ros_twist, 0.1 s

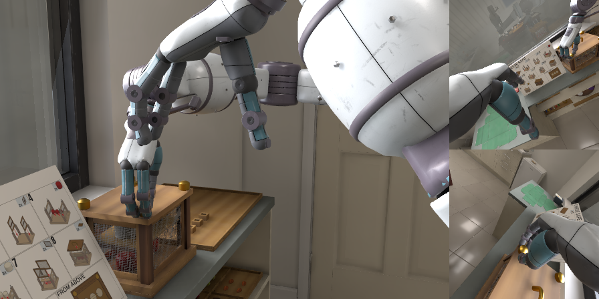R 700 227 188, 0 -5 -100, -9 99 -5, 17, tips 21 40 153, 33 78 154, 9 77 155. L 460 546 411, 0 1 -100, -100 2 0, 119, tips 21 14 152, 30 -130 154, 6 -130 154. Base. Camera 230 1171 543, 30 -93 -23, -95 -31 0

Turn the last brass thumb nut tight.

right_twist: {linear: {x: -0.002, y: -0.004, z: 0.001}, angular: {x: -0.03, y: 0.02, z: -1.34}}
right_gripper: {position: 0.002}
right_thumb: {thumb_x: 0.000, thumb_y: 0.000, thumb_z: 0.000}
right_index: {index_x: 0.000, index_y: 0.000, index_z: 0.000}
right_middle: {middle_x: 0.000, middle_y: 0.000, middle_z: 0.000}
left_twist: {linear: {x: 0.000, y: 0.000, z: 0.000}, angular: {x: 0.00, y: 0.00, z: 0.00}}
left_gripper: {position: 0.119}
left_thumb: {thumb_x: 0.000, thumb_y: 0.000, thumb_z: 0.000}
left_index: {index_x: 0.000, index_y: 0.000, index_z: 0.000}
left_middle: {middle_x: 0.000, middle_y: 0.000, middle_z: 0.000}
cmd_vel: {linear: {x: 0.000, y: 0.000}, angular: {z: 0.00}}
